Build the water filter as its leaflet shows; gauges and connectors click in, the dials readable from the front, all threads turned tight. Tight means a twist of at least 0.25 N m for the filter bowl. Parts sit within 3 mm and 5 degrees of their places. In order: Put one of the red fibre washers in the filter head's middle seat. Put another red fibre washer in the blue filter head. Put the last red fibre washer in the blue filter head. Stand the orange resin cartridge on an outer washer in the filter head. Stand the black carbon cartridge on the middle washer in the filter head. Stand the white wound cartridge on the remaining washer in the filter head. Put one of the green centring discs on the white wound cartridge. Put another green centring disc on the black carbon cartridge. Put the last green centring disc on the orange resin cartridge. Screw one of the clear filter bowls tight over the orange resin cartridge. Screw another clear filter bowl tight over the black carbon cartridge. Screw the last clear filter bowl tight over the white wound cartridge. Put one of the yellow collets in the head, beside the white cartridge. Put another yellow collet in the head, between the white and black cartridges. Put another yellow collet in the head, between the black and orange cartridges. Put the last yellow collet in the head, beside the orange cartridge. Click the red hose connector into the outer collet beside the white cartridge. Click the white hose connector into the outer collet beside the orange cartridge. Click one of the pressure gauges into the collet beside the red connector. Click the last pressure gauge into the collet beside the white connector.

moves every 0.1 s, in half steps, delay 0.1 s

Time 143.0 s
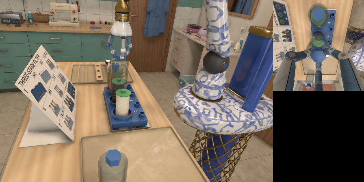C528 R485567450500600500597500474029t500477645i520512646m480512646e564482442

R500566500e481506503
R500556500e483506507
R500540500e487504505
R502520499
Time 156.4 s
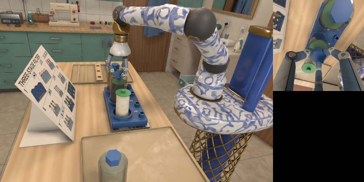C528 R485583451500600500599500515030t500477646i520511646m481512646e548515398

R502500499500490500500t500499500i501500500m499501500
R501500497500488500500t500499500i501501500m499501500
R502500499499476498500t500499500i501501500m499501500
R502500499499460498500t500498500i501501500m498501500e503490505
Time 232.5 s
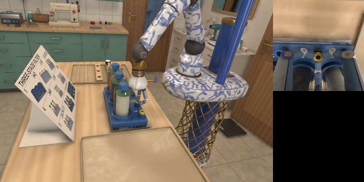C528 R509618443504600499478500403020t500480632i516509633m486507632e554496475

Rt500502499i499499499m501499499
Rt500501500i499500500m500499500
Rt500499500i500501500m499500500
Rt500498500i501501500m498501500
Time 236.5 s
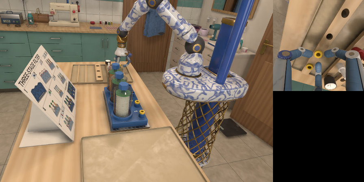C528 R480623566500600500403500477034t500475632i522513633m478512633e523506524

R497516506
R497520504
R500520500
R500514500
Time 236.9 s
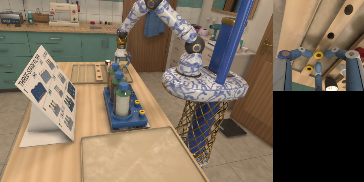C528 R479627567500600500403500477034t500475632i522513633m478512633e521508526

hold
hold
R500500500t500503500i498499500m502499500
Rt500505500i496498500m504498500
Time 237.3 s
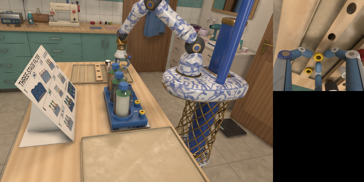C528 R479628567500600500403500476033t500475632i521512632m479512632e521509526

Rt500505500
Rt500504500i496498500m504498500
Rt500503500i496498500m504498500
Rt500503500i496497500
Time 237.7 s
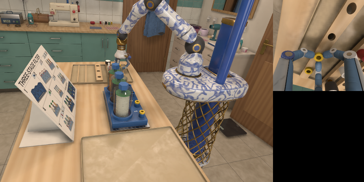C528 R479628567500600500403500476023t500481632i517510632m484509632e521509526

Rt500499500i500499500m501500500
Rt500501498i498498498m502499498
Rt500503497i495497496m505497496
hold
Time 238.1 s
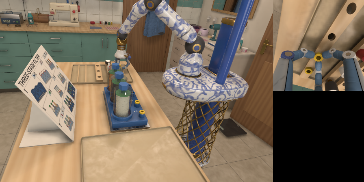C528 R479628567500600500403500477021t500481632i516509632m485509631e521509526

R500498500t500504499i494497497m505497498
R500490500t500504499
R500482500t500502500i497498499m503499500
R502474499t500502499m503499499
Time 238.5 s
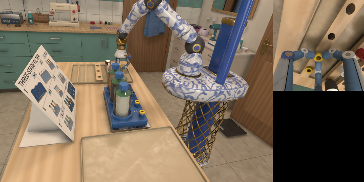C528 R479626567500600500403500477020t500481632i515509632m485508632e522508526

R502468492i497497498
R512464467
R523464438
R535472409501490502500e545454444
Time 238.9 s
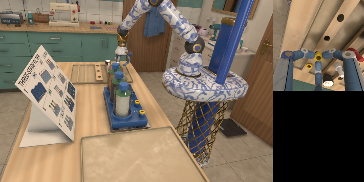C528 R482619560500600500403500476020t500481632i516509632m485508632e527501521

R542484389499478503500t500503498i495497497m504498497e552454445
R545490381498466505500t500504498m505497497e558454455
R546490378498458505500t500503498m504498497
R547490377499452507500t500502499i496497498m503498498
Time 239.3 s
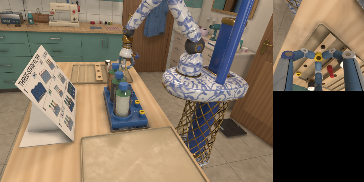C528 R491616535495600499411496455019t500481632i516509632m485508632e540491510

R546490378499448507500
R546490380502446508500t500503498m504498498
R545490381502446508500i495496497
R545490381502448508500t500504498
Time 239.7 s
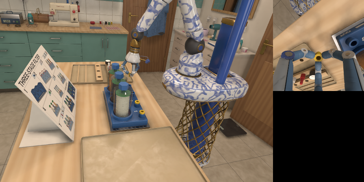C528 R500614509489599498436492424020t500481632i516509632m485508632e553484505

R546488380502450508500m505498497
R545488381502454508500t500503499i496497497m504498498
R537490383502462508500t500502499i496497498m503499499
R505492395500474504500t500503498i496497497m504498498
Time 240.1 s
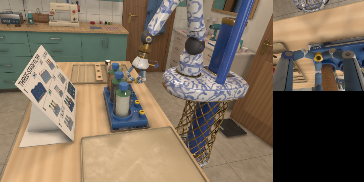C528 R509611483484599496465491407020t500481632i516509632m485508632e563482498

R473494412501486502500t500503499i496497498m503499499e497516452
R462508438t500503498i496497497m504498497
R471522463i496497498m503499498
R486516487i496497497
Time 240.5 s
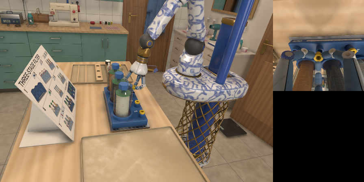C528 R503613469483599497471492405020t500481632i516509632m485508631e560486488

R496506497i496497498
Rt500502499i497497498
hold
hold
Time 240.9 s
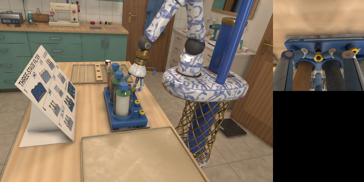C528 R503614469483599496471491405020t500481632i516509632m485508632e559486488

R498504501
R499508503
R501510502497500499500
R503508501
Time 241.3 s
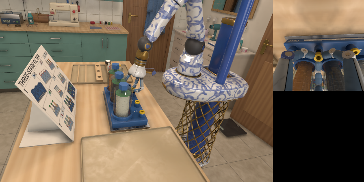C528 R503615469483598495471490405020t500481632i516509632m485508631e558487488

R504504503500500500500
R503502501503500496500
R500504500501500490500
R496506500503500485500
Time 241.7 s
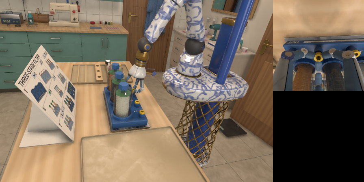C528 R503616469487599496471492405020t500481632i516509632m485508631e556488488

R495508498506500481500
R496508500507500483500
R497506499504500486500
R498502501502500492500i496497497m502498499
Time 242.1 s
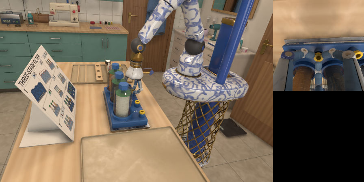C528 R503618469499600499470499405020t500481632i516509632m485508631e552491485

hold
R500500500
hold
Ri497498498
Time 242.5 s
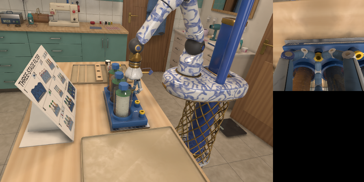C528 R503618469500600500470500405020t500481632i516508632m485508632e551491485

Rt500501499i498499499m501499499
Rt500499500i501500500m500501500
Ri501500500m499501500
Rt500498500i502501500m498501500
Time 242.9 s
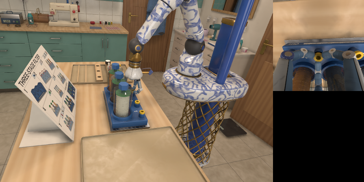C528 R503618469500600500470500405022t500480632i517509632m484508632e551491485

Rt500498500i502501500m498501500
Rt500496500i503502500m496502500
Ri504502500m496503500
hold
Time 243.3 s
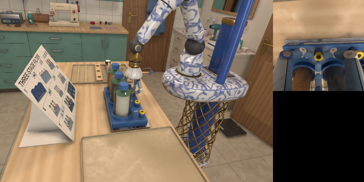C528 R503618469500600500470500405029t500476632i520511632m481510632e551491485

Ri502502500
Ri501501501m499501501
R502484504
R506462506
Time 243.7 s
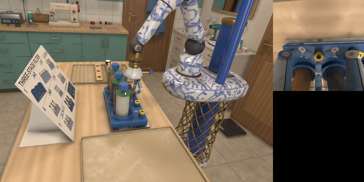C528 R503617469500600500470500404033t500475632i522512633m479512632e552491486

R523462526
R546478555
R531494583499508498500
R500502605499520498500
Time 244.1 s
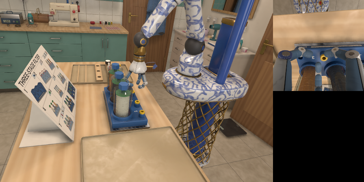C528 R509612480500600499468499405033t500475632i522512633m479512633e558485494

R472506617502530499500
R462506623502536499500
R457506623502540499500e463512524
R454506622502544499500e458516523
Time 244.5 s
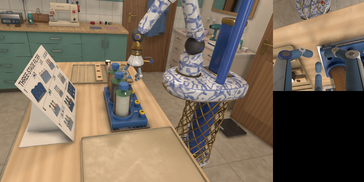C528 R502613505500600499445499416033t500475632i522512633m479512633e552485502

R455506624503546501500e453518527
R457506623503546501500e454520532
R457506623501546502500e450526534
R455506624501546502500
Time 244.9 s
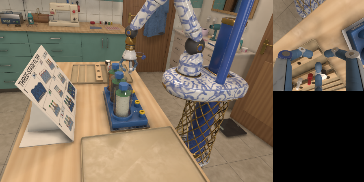C528 R493614532500600499420500440033t500475632i522512633m479512633e541490509

R457506623503544501500
R458506625503542501500
R457506623501538502500
R457506623501532502500
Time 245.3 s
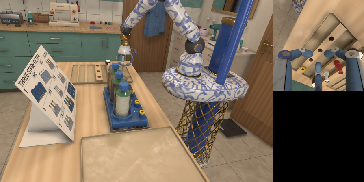C528 R484616559500600500406500467033t500475632i522512633m479512633e530499519

R458508616501522502500
R461514605501510502500
R473526576e468548542
R486538537
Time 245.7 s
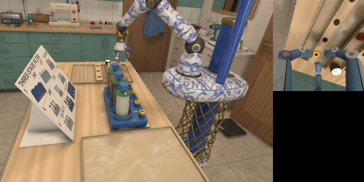C528 R476619581501600499403500477033t500475632i522512633m479512633e521510531

R496530509503500501500
R498514501
hold
hold
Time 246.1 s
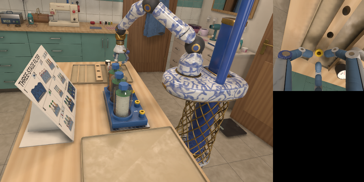C528 R476623582500600500403500477033t500475632i522512633m479512633e519513532

R499508498
R499520498
R499522498
R502518499
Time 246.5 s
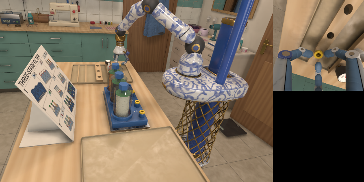C528 R475627582500600500403500477033t500475632i522512633m479512633e518514533

R502510499
R500504500
Rm500501500
hold
Rt500503500i498499500m502499500
Rt500505500i496498500m504498500
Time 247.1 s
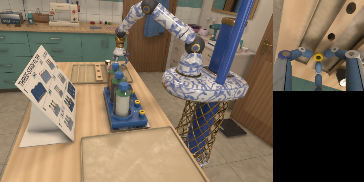C528 R476628582500600500403500477032t500476632i521512632m479512632e518515533

Ri496498500
Rt500504500i496498500m504498500
Ri496498500m504498500
Rt500498500i496498500m504498500
